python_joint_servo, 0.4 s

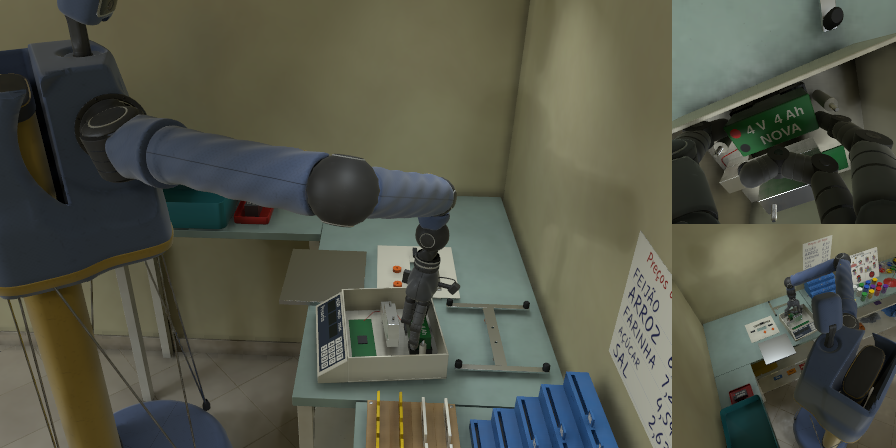R joints 105 64 -128 103 -70 5 -94, 641 -538 58, -12 1 -99, -76 -65 8, 64, tips 0 -76 170, 15 46 181, -15 -26 119. Torso joints 743. Base. Camera -79 -1553 1048, 39 78 -49, 89 -45 -1
arm.servo_j([1.835, 1.118, -2.231, 1.792, -1.220, 0.096, -1.638])
arm.gripper.move(0.064)
arm.move_thumb(0.000, -0.076, 0.170)
arm.move_index(0.015, 0.046, 0.181)
arm.move_middle(-0.015, -0.026, 0.119)
torso.move(0.743)
base.move(0.000, 0.000, 0.000)

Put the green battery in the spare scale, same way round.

arm.servo_j([1.826, 1.119, -2.231, 1.788, -1.211, 0.093, -1.643])
arm.gripper.move(0.049)
arm.move_thumb(0.000, -0.059, 0.172)
arm.move_index(0.015, 0.017, 0.176)
